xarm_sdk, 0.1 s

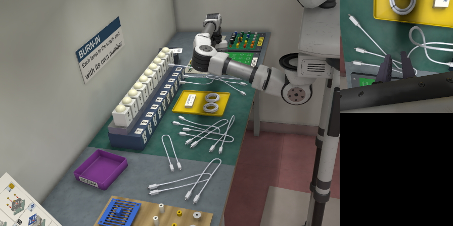R 626 -337 112, -6 17 -98, 94 35 1, 20. Base. Camera 209 1192 926, 35 -75 -56, -93 -34 -13
arm.set_servo_cartesian([626.1, -337.5, 111.9, 179.7, -10.4, 110.4])
arm.set_gripper_position(153)
base.move(0.0, 0.0, 0.0)

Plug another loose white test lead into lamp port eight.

arm.set_servo_cartesian([593.7, -343.4, 98.9, 180.0, -10.0, 127.9])
base.move(0.2, 0.0, 0.0)
